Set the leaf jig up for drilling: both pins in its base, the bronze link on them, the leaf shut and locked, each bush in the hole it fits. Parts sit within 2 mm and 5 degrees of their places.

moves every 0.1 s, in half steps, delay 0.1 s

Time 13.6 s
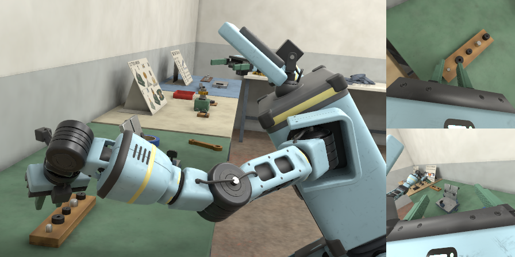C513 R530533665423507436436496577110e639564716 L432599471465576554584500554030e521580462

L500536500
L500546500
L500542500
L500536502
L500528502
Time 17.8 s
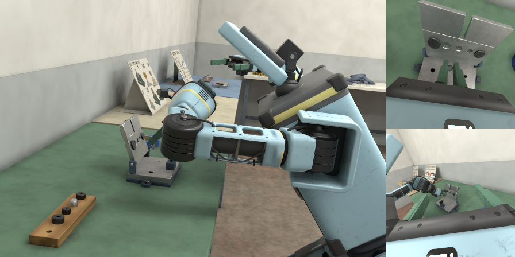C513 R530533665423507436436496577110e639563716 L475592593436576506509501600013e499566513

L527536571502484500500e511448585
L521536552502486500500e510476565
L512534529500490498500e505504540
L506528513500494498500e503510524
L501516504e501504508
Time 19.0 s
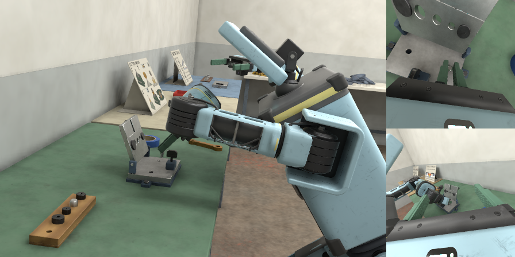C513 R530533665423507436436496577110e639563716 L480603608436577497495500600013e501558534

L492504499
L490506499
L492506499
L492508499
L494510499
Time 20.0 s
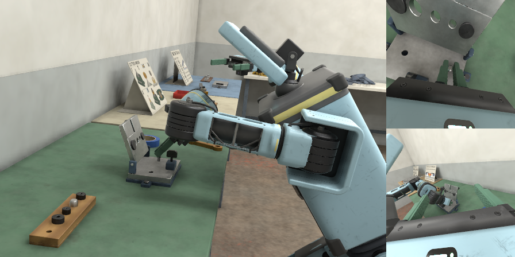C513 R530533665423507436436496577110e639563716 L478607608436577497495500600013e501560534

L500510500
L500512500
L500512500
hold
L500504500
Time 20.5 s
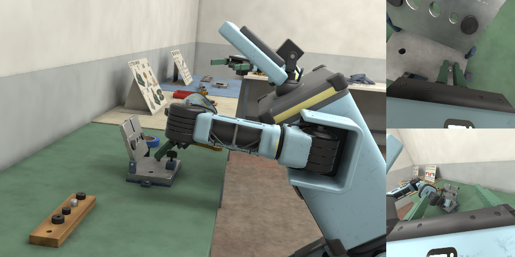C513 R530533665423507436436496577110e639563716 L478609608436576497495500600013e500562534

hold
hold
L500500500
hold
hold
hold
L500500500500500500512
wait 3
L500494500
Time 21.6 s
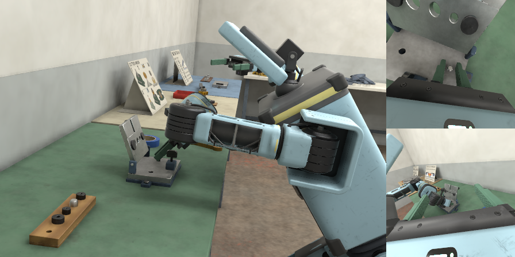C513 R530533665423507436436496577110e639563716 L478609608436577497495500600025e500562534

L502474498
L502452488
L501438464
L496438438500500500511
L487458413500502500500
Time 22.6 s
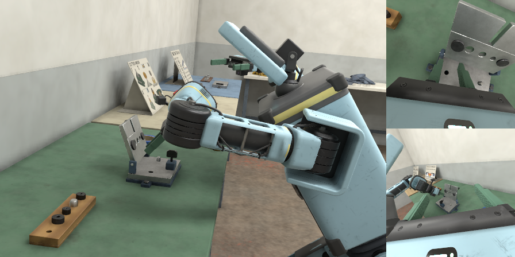C513 R530533665423507436436496577110e639563716 L472595575435576500499499600036e501555502

L461514398500504500500
L459514400500506500500
L457514403500506500500e549514409
L455512401500504500500e552510419
L451512403500504500500e553510427
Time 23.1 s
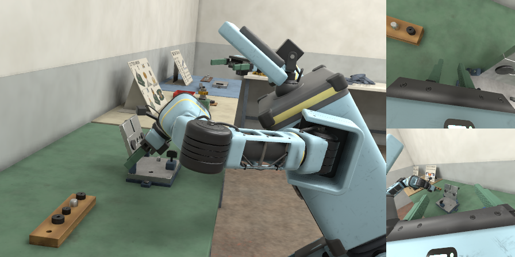C513 R530533665423507436436496577110e639563716 L461599548436577503504500600036e512560474

L449512404500504500500
L449512404500506500500
L447510404500506500500
L446508408500504500500
L449508416500504500500
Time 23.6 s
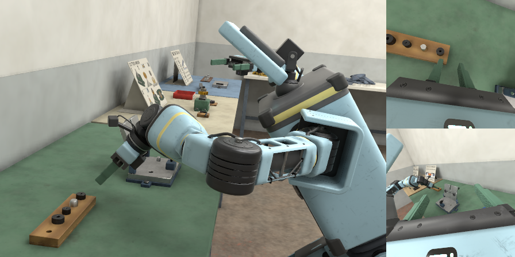C513 R530533665423507436436496577110e639563716 L447602522436577506509500600036e525564457

L456506427
L464502440500502500500e515500488
L477500461500502500500e509496493
L487500473e509496493
L495500489
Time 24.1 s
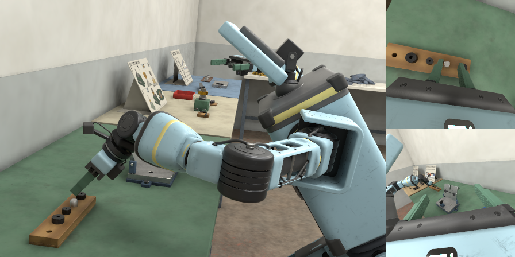C513 R530533665423507436436496577110e639563716 L437603506436577508511499599036e531565452

hold
L500500500
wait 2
L494516501
L488532502500502500500
L488538502
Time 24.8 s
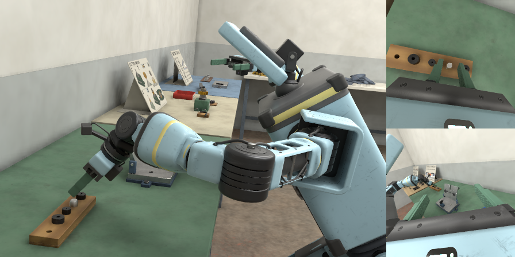C513 R530533665423507436436496577110e639563716 L436604505436577507511500599036e531565452

L492530501
L496518501
hold
L500500500
L500500500500500500464
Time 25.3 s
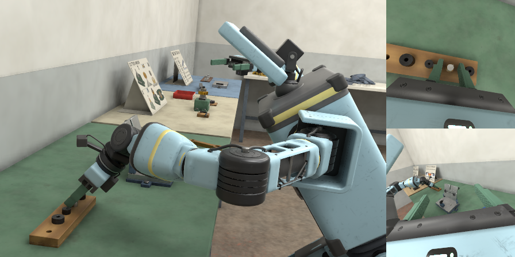C513 R530533665423507436436496577110e639563716 L434611505436577508512500599036e530568453

hold
hold
hold
hold
hold
L500480500
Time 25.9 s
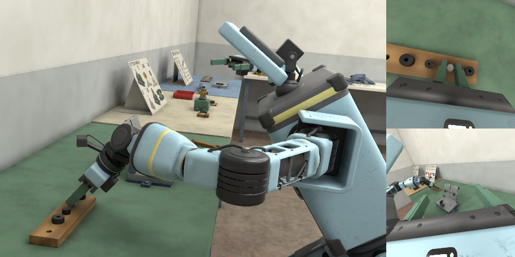C513 R530533665423507436436496577110e639563716 L434611505436577508512500599019e530568453

L504462501
L519462506500502500500
L536478514500506500500
L553486538500512500500
L565488564500518500500
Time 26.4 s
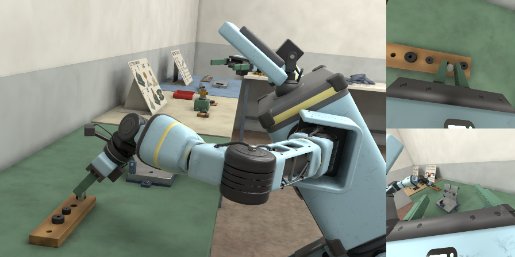C513 R530533665423507436436496577110e639563716 L438604507436577509514500599019e532566452

L567488584498520500500e500490500
L563490595500520500500e485488512
L555492602500520500500e471488524
L552496604500520498500
L548494605500520500500
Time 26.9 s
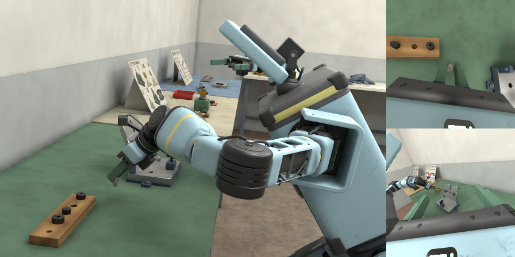C513 R530533665423507436436496577110e639563716 L456601532439576521532500595019e530564453

L546494605500520500500
L544494607500520500500e450486551
L540496606500520500500e449486559
L540498606500520500500e450490565
L537502602502520500500e454494566
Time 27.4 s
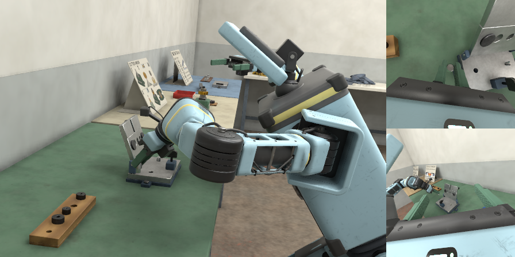C513 R530533665423507436436496577110e639563716 L468600560444576531549501587019e517562466

L531510587502516500500e463498557
L523514570500514500500
L516518544500510500500
L511522521
L505514507
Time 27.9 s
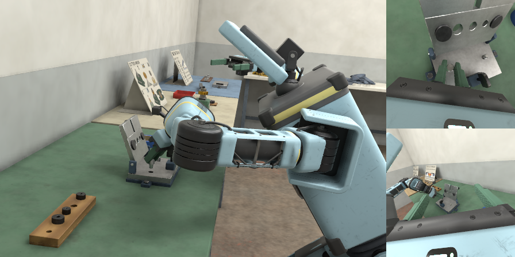C513 R530533665423507436436496577110e639563716 L475603579448577538560500580019e508562481

hold
hold
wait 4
L498502498
L496504499
L496508499
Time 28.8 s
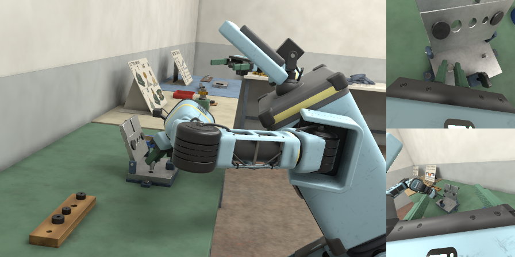C513 R530533665423507436436496577110e639563716 L475604579448576538560500580019e507563481

L498510498
L500512500
L502512500
L502512500
L500512500
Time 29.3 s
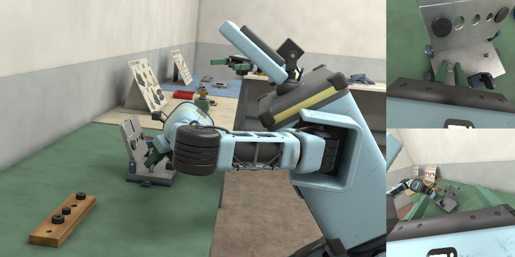C513 R530533665423507436436496577110e639563716 L475607579448576538560500580019e507565481

L500510500
L500510500
L500508500
hold
hold
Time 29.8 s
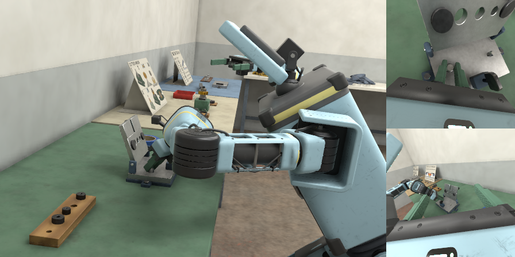C513 R530533665423507436436496577110e639563716 L475610579448576539560500580019e507566481

L500502500500500498512
hold
hold
hold
R500502500500498500460 L500496500
R500510500503492496460 L501474496
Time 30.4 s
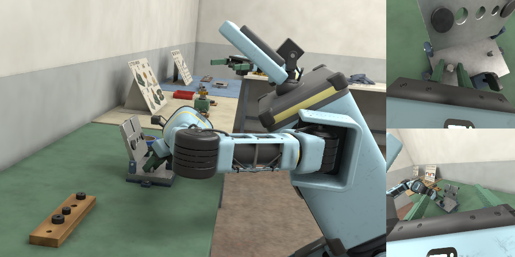C513 R530533665423507436436496577110e639563716 L475610579449577538560500580031e507566481

R500522502509486491460 L502450488e507470491
R499534504512478486460 L506428469e519454473
R499540506516474484463 L512418450500500500529
R499542506518470484500 L514414436
R499546506518470486500 L517420427
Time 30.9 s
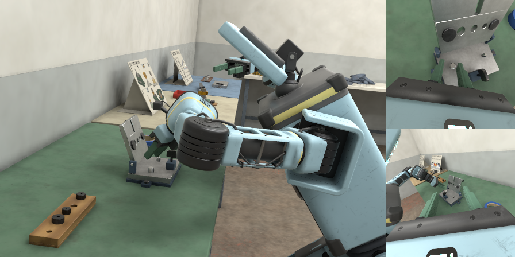C513 R530539666435520427425496566052e633564719 L476595573448576539560500580031e511558475

R499546508520470485500 L517422425
R501546510523470487500 L516422423498500500500
R501544508523470489500 L516426423e558478446
R499544508523470489500 L517428425e558480450
R499544510523470489500 L515434431
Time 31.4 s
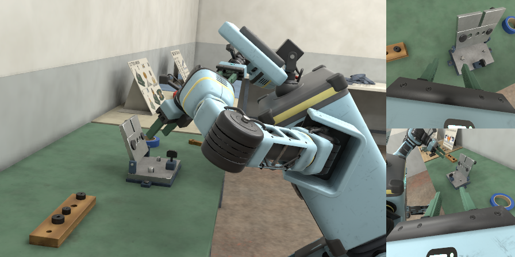C513 R530551668461541418409497541044e619564724 L481574553448577538560500580060e526552459

R500544512523470491500 L512446440
R500544512524470495500 L508458455
R500546512524470495500 L506470467
R500544514524470495500 L502484484
R500542514526470497500
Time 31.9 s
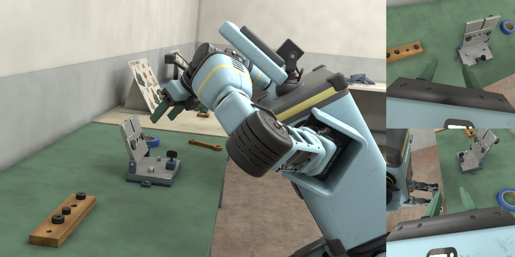C513 R530563671488561421401497514044e604565726 L484561538448577538560500580060e536551451

R498544514526470501500 L500500500
R498544514524470501500
R500542514524470501500
R498542514525472503500
R496544517525472505500
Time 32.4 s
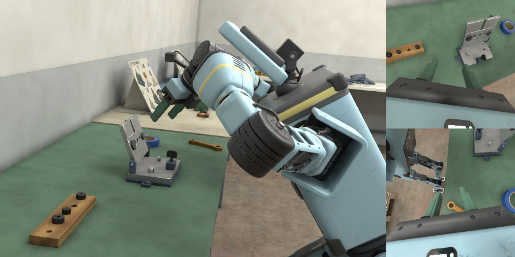C513 R529575675508577437401498485044e592567726 L484560537448577538560500580060e536551451

R496542517525470507500
R496542517523468507500
R496542517523470509500e484498498
R494542517524470511500
R494540517522470511500 L500500500
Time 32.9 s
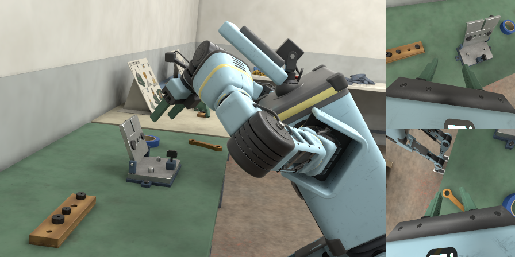C513 R528587680518590459409499458044e585568726 L484560537448577538560500580060e536551451

R494542515522470511500
R492542515520470514500
R492540515520470516500
R492540515518472516500
R492540515518472518500
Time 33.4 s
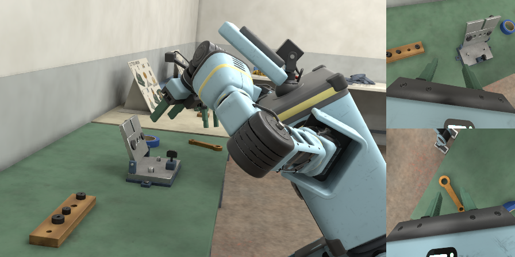C513 R526597684515597482425499434044e584570725 L484560537448577538560500580060e536551451

R492538513516472516500
R491530509512476515500
R495526507510480513500
R497518504507486509500
R498512502505492505500
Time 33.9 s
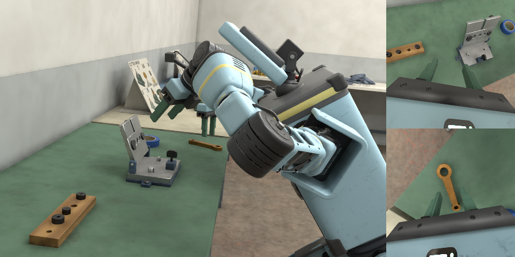C513 R524607687503600498443500418044e587571726 L484560537448577538560500580060e536551451

R498506500502496504500
hold
hold
hold
hold
R504514501
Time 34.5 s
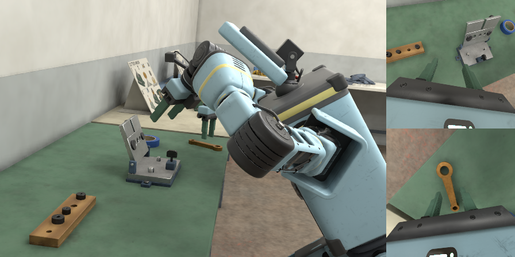C513 R524608687500600500446500416044e588571726 L484560537448577538560500580060e536551451

R506528501502498498500
R508534501504498498500
R504534501
R502528502
R502522500
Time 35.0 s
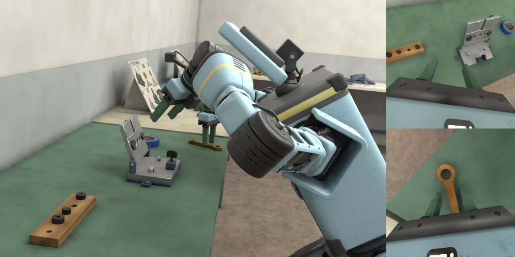C513 R525616688501600502447502416044e590572726 L484560537448577538560500580060e536551451

hold
R500504500
hold
R500500500500500500460
R500500500500500500460
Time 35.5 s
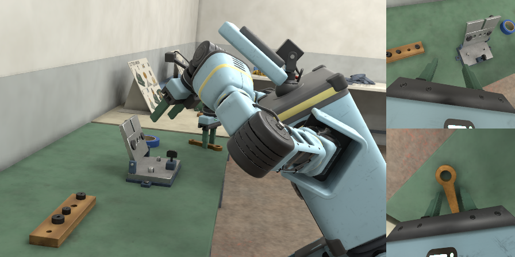C513 R525618688501600502447502415042e591572726 L484560537448577538560500580060e536551451

R500500500500498500466
hold
hold
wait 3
R500484498
R499470494500502500500
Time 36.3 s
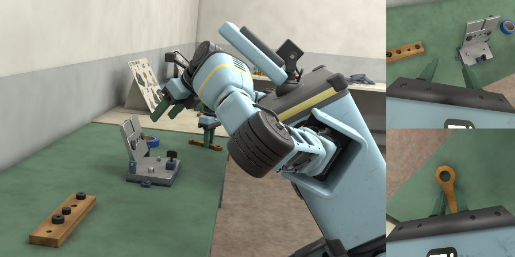C513 R525618688501600502447502415022e591572726 L484560537448577538560500580060e536551451

R489470473500510500500
R477476448500518500500
R460480426500526500500e413514481
R447484414500532500500e395512471
R438486409500536500500e388510460
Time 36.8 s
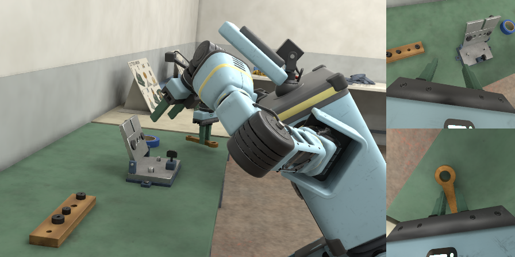C513 R519611676501600501435502424022e579574724 L484560537448577538560500580060e536551451

R436484407498538502500e393500453
R436482407498538502500e401484448
R438484409500538502500e411468447
R438482409500538502500e416468440
R436480407498538502500e419466432
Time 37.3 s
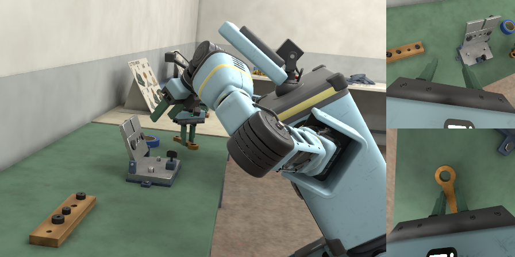C513 R502608651501600501413501451022e551572711 L484560537448577538560500580060e536551451

R438478407498538502500e424464425
R440478407498540502500e429470420
R444476406500538502500e437474417
R447474404500538502500
R457474401498538502500
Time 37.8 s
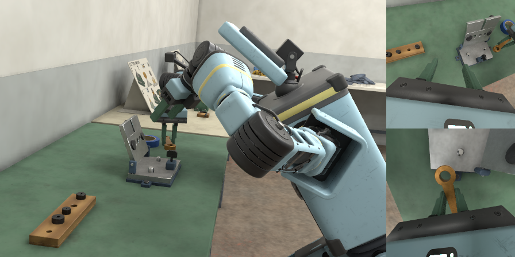C513 R486602626500600500401500485022e530564691 L484560537448577538560500580060e536551451

R466480395498536502500
R479492396500528502500
R491504398500518502500
R497514412500510500500
R497518428
